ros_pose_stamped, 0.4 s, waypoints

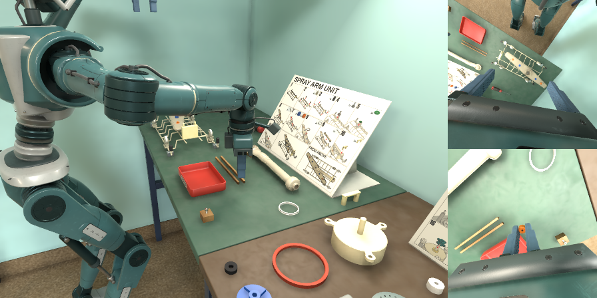R 355 -508 77, 0 -2 -100, -63 -78 1, 14. L 351 -27 493, 0 2 -100, -1 100 2, 110. Base. Camera -128 -1009 466, 58 70 -42, 77 -64 0
right_pose: {position: {x: 0.3552, y: -0.5076, z: 0.0765}, orientation: {x: 0.943, y: -0.332, z: 0.005, w: 0.008}}
right_gripper: {position: 0.0139}
left_pose: {position: {x: 0.3510, y: -0.0266, z: 0.4928}, orientation: {x: 0.007, y: -1.000, z: -0.009, w: 0.002}}
left_gripper: {position: 0.1100}
base: {forward: 0.0000, left: 0.0000, turn_left: 0.000}

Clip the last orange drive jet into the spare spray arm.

right_pose: {position: {x: 0.3690, y: -0.4112, z: 0.0972}, orientation: {x: 0.944, y: -0.331, z: 0.003, w: 0.002}}
right_gripper: {position: 0.0000}
left_pose: {position: {x: 0.3510, y: -0.0267, z: 0.4929}, orientation: {x: 0.007, y: -1.000, z: -0.008, w: 0.002}}
base: {forward: 0.0001, left: 0.0000, turn_left: 0.000}
